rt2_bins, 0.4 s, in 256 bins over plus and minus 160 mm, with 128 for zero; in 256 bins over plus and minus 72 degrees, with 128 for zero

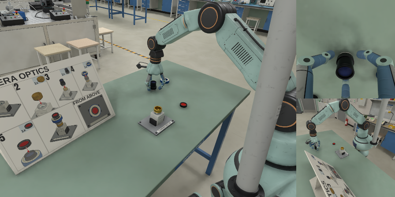R 573 123 23, 0 1 -100, 40 -92 -1, 57, tips 0 -36 147, 32 19 146, -32 19 147. Base. Camera -250 598 551, 74 -40 -54, -45 -89 5

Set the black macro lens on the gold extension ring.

0 128 128 128 128 128 128 174 128 135 128 123 125 128 133 125 128 128 128 128
